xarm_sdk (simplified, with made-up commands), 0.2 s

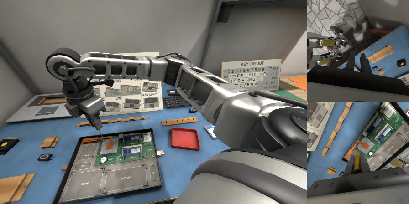R 425 -58 120, -1 0 -100, -94 -33 1, 16. L 289 289 196, 0 0 -100, 99 16 0, 16. Base. Head -39 39. Camera 107 -54 422, 60 -49 -63, -63 -78 0
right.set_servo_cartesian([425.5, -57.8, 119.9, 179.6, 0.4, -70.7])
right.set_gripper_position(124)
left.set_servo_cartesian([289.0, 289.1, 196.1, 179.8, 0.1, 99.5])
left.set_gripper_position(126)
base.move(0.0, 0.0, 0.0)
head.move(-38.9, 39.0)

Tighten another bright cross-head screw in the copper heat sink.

right.set_servo_cartesian([425.4, -57.8, 123.9, 179.8, -0.1, -59.7])
right.set_gripper_position(0)
left.set_servo_cartesian([289.0, 289.0, 196.1, 179.8, 0.1, 99.5])
base.move(-0.1, 0.0, 0.0)
head.move(-38.8, 39.0)
